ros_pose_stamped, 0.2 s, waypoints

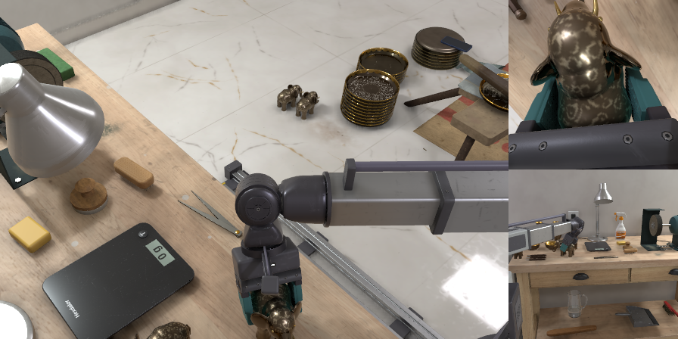R 609 -372 936, 21 42 -88, 90 -44 0, 67. Camera 946 -34 1718, -47 -53 -70, -75 66 0
pose: {position: {x: 0.6086, y: -0.3717, z: 0.9365}, orientation: {x: -0.822, y: -0.515, z: -0.206, w: 0.128}}
gripper: {position: 0.0667}

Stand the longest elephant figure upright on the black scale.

pose: {position: {x: 0.6088, y: -0.3715, z: 0.9623}, orientation: {x: -0.822, y: -0.515, z: -0.206, w: 0.128}}
gripper: {position: 0.0567}
